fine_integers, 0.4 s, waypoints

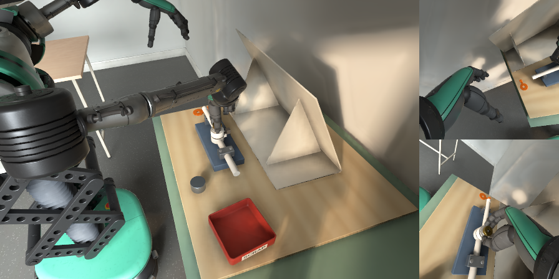R 518 -302 95, -2 -1 -100, 38 92 -2, 25, tips 16 29 124, 24 68 125, 6 70 125, -10 43 56, -22 42 51. L 496 -41 261, 0 0 -100, -100 0 0, 96, tips 15 12 123, 21 -106 124, 4 -106 125, -13 -107 122, -28 -104 102. Camera 268 -786 533, 31 67 -67, 89 -46 -5
51828,-30224,9481,-6137,-30682,245,2511,1564,2881,12384,2399,6781,12549,610,7003,12545,-1012,4314,5579,-2209,4213,5064,49566,-4114,26097,22217,-22193,-27,9600,1510,1198,12309,2108,-10568,12423,399,-10623,12529,-1252,-10687,12156,-2814,-10440,10221

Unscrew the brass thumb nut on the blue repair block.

51754,-29849,9592,-16296,-26768,215,2951,1559,2556,12383,2393,6953,12550,609,7016,12543,-1012,4164,5979,-2159,4063,5364,49550,-4083,26113,22229,-22196,-26,9600,1510,1198,12309,2108,-10568,12423,399,-10622,12529,-1252,-10687,12156,-2814,-10439,10221
